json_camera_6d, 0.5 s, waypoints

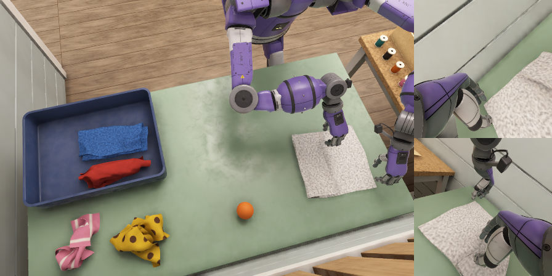R 462 -15 1041, -1 37 93, 42 85 -33, 32, tips 15 23 124, 21 71 125, 4 70 125, -13 71 122. L 620 122 1003, -1 37 93, -2 -93 37, 33, tips 15 -23 124, 21 -71 125, 4 -71 125, -12 -71 122. Base. Camera 1040, 1 -37 -93
{"right": {"position": [0.462, -0.015, 1.041], "rotation": [0.909, -0.385, 0.158, 0.416, 0.847, -0.332], "gripper": 0.032, "thumb": [0.015, 0.023, 0.124], "index": [0.021, 0.071, 0.125], "middle": [0.004, 0.070, 0.125], "ring": [-0.013, 0.071, 0.122]}, "left": {"position": [0.620, 0.122, 1.003], "rotation": [-1.000, 0.019, -0.019, -0.024, -0.930, 0.367], "gripper": 0.033, "thumb": [0.015, -0.023, 0.124], "index": [0.021, -0.071, 0.125], "middle": [0.004, -0.071, 0.125], "ring": [-0.012, -0.071, 0.122]}, "base": [0.000, 0.000, 0.000]}

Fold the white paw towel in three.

{"right": {"position": [0.553, -0.032, 1.081], "rotation": [0.911, -0.383, 0.156, 0.413, 0.847, -0.333], "gripper": 0.032, "thumb": [0.015, 0.023, 0.124], "index": [0.021, 0.071, 0.125], "middle": [0.004, 0.070, 0.125], "ring": [-0.013, 0.071, 0.122]}, "left": {"position": [0.617, 0.143, 1.020], "rotation": [-0.999, 0.031, -0.022, -0.037, -0.930, 0.366], "gripper": 0.033, "thumb": [0.015, -0.023, 0.124], "index": [0.021, -0.071, 0.125], "middle": [0.004, -0.072, 0.125], "ring": [-0.012, -0.071, 0.122]}, "base": [0.000, 0.000, 0.000]}
